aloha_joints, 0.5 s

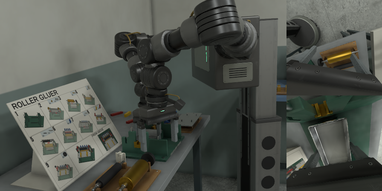R joints 91 -6 -116 105 -64 -6 138, 385 11 46, 0 0 -100, -88 47 0, 90. L joints 118 61 -128 129 -71 2 92, 390 401 162, 0 0 -100, 88 48 0, 110. Torso joints 758. Base. Camera 526 1366 527, -9 -97 -21, -99 11 -7
[2.055, 1.073, -2.239, 2.245, -1.247, 0.030, 1.598, 1.00, 1.588, -0.113, -2.033, 1.833, -1.116, -0.100, 2.407, 0.82, 0.758, 0.000, 0.000, 0.000]

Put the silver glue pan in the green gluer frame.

[2.054, 1.073, -2.239, 2.244, -1.246, 0.030, 1.597, 1.00, 1.567, -0.116, -2.045, 1.814, -1.110, -0.115, 2.394, 0.71, 0.758, 0.000, 0.000, 0.000]
